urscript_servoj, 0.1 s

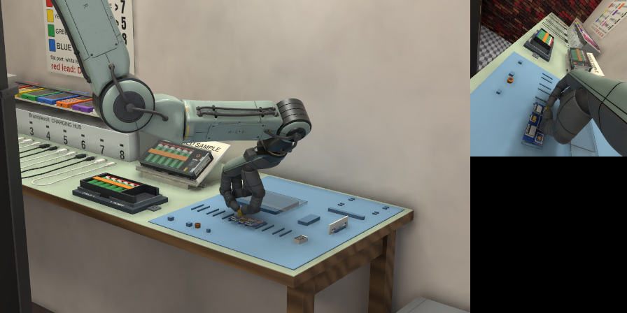R joints -36 12 74 36 -99 -108, 337 325 13, -2 1 -100, -82 57 2, 1, tips 23 41 129, 25 68 132, 8 53 77, -14 52 67. Torso joints 800. Camera 739 -1201 596, -25 93 -28, 96 26 0
servoj([-0.6222, 0.2130, 1.2835, 0.6317, -1.7202, -1.8816])
rq_move(253)
set_thumb([0.023, 0.041, 0.129])
set_index([0.025, 0.068, 0.132])
set_middle([0.008, 0.053, 0.077])
set_ring([-0.014, 0.052, 0.067])
set_torso([0.800])

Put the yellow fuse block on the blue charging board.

rq_move(250)
set_thumb([0.023, 0.040, 0.129])
set_index([0.025, 0.069, 0.131])
set_ring([-0.014, 0.052, 0.068])
